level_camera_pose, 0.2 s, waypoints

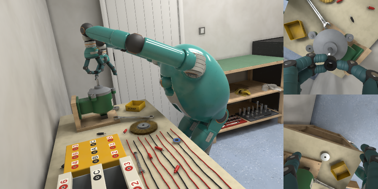R -282 267 1410, 1 100 1, 78 -1 62, 126, tips 0 -75 146, 12 73 147, -12 73 147. L -281 198 1133, 0 100 0, -68 0 -74, 14, tips 0 18 129, 12 -14 131, -12 -14 131. Base. Camera 1282, -3 29 96, 99 12 0
R430567603501600501578499562126t500500500i500500500m500500500 L430549533500600500432500426014t500500500i500500500m500500500 B500500500

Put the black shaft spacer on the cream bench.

R429563600500600501592500538114t500512500i500489500m500488500 L434546525500600500432500426000t500495497i500506497m500506496
